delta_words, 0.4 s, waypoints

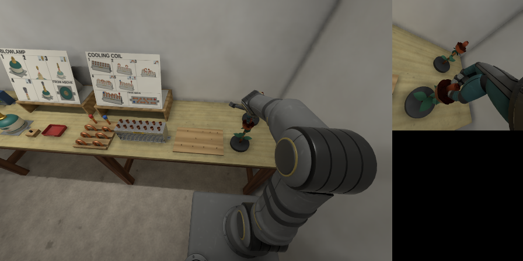R 256 514 459, 1 100 0, 67 0 74, 14, tips 13 26 104, 20 52 105, 5 52 105. Camera 731, 0 79 61, 100 0 0

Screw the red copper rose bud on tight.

R up 1 cw 11 close 14t502518493i498490496m499492497
